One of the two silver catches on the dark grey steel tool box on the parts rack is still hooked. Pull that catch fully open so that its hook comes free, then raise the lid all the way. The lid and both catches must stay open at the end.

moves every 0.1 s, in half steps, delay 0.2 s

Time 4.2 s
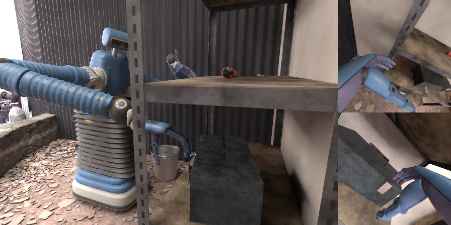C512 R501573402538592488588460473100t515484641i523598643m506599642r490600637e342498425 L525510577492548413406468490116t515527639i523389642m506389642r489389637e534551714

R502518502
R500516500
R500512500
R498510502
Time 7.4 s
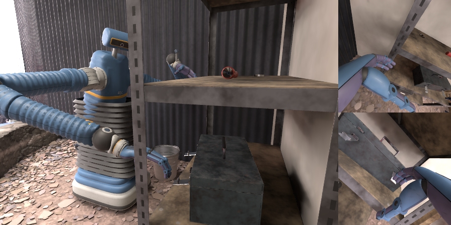C512 R485596408547587485583451474100t515483641i523599642m506599643r490600637e327514429 L525510577492548413406468490116t515527639i523389642m506389642r489389637e534551714

hold
Rt506504501i500504500m500501500
Rt539528502i501515497m500513501r500504500
Rt566564487i503538488m499534500r498519499
Rt559593463i503546480m499552489r496538493
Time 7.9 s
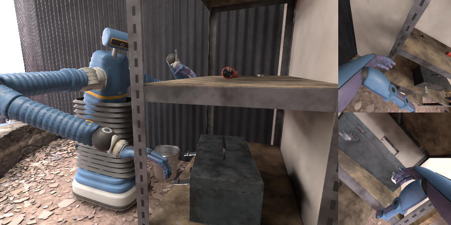C512 R484596408547587485583451474099t520486642i523602642m506600643r490600637e327514429 L525510577492548413406468491116t515527639i523389642m506389642r489389637e534551714

Rt514601446i502537479m498553477r493552478
Rt483571458i501522482m499529484r495534483
Ri501511488m499513489r497519486
Rt486511495m500507493r499508492
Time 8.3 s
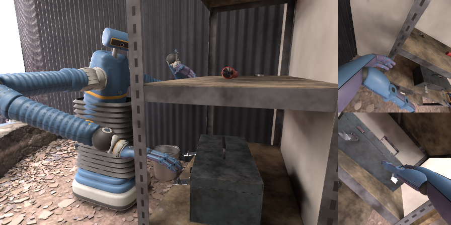C512 R485596408547587485583451474045t586597596i526653620m505662627r484651623e327514429 L525510577492548413406468491116t515527639i523389642m506389642r489389637e534551714

Rt491506497
R500504502
R505520505m500501499
R509532506498502500500e544484483
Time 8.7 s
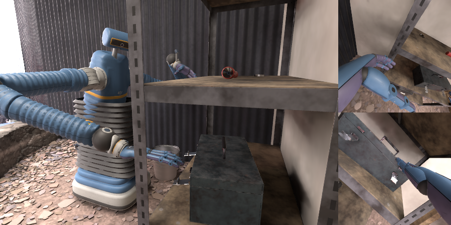C512 R485596408547587485583451474032t564619584i527660611m504672618r482663612e327514429 L525510577492548413406468491116t515527639i523389642m506389642r489389637e534551714

R513534502e549478482
R516526499e552478486
R518520497e548484486
R520508496e545484489
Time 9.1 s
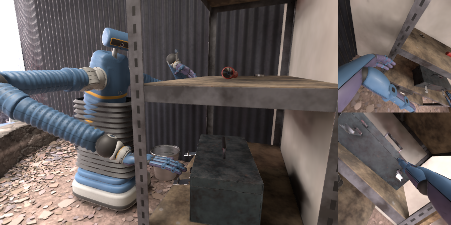C512 R487603408546587485583451473031t562621584i527660611m504672618r482663612e333511427 L526510577492548413406468491116t515527639i523389642m506389642r489389637e534551714

R520500496e539488490
R516486499
R508476500
R502466502
